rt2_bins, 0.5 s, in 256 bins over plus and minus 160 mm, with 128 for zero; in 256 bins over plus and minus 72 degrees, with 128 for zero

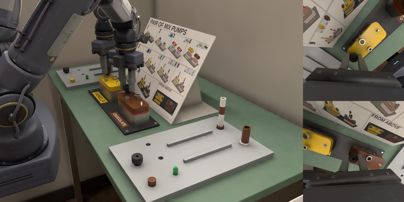R 423 -50 78, 0 0 -100, 44 -90 0, 27. L 424 149 79, 0 0 -100, -81 -59 0, 25. Base. Camera 83 -877 439, 42 80 -42, 88 -47 -1

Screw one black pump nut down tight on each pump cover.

0 128 128 126 128 128 128 255 128 128 125 128 128 128 255 128 128 128
